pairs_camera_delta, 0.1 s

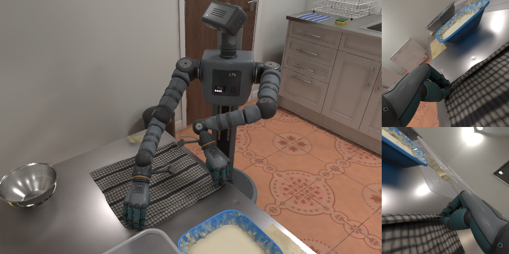R -163 322 995, -6 99 13, 0 13 -99, 0, tips 14 39 125, 19 51 126, 4 51 126, -12 47 122, -28 50 109. L 98 213 1158, 10 91 39, -52 -29 81, 0, tips 15 -44 124, 24 -53 126, 4 -53 127, -13 -47 122, -28 -49 109. Camera 832, -1 -84 -55

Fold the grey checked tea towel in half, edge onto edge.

R: position x=-4 y=-11 z=-2 rotation rx=+1.7 ry=-0.4 rz=-1.2 thumb thumb_x=+4 thumb_y=+26 thumb_z=-11 index index_x=+0 index_y=-15 index_z=-6 middle middle_x=+1 middle_y=-8 middle_z=-4 ring ring_x=+0 ring_y=+0 ring_z=+0 little little_x=+0 little_y=+0 little_z=+0 | L: position x=+0 y=-11 z=-3 rotation rx=+0.5 ry=-0.1 rz=+0.2 thumb thumb_x=+3 thumb_y=-23 thumb_z=-11 index index_x=-5 index_y=+16 index_z=-7 middle middle_x=+1 middle_y=+9 middle_z=-5 ring ring_x=+0 ring_y=+0 ring_z=+0 little little_x=+0 little_y=+0 little_z=+0
